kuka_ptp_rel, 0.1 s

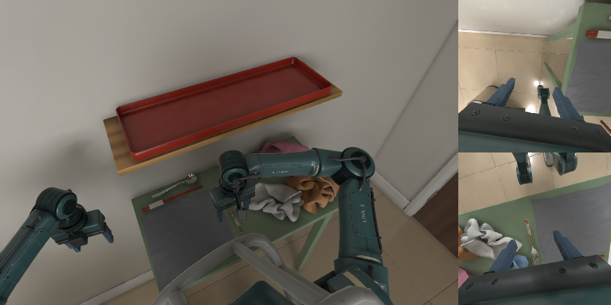R joints 104 39 -87 111 -76 97 -107, 403 -131 139, 0 0 -100, 0 100 0, 74. L joints 104 48 -95 91 99 -95 34, 498 254 118, 0 0 -100, -16 -99 0, 77. Torso joints 250. Base. Camera 53 44 836, 60 -29 -75, -44 -90 -1

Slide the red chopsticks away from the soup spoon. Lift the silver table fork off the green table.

R: PTP_REL {A1 -0.20, A2 0.34, A3 -0.08, A4 -0.02, A5 -0.25, A6 -0.06, A7 -0.64}
R: GRIP(38.8)
L: PTP_REL {A1 -0.76, A2 -0.58, A3 0.04, A4 -0.23, A5 -0.46, A6 0.56, A7 -2.66}
L: GRIP(41.5)
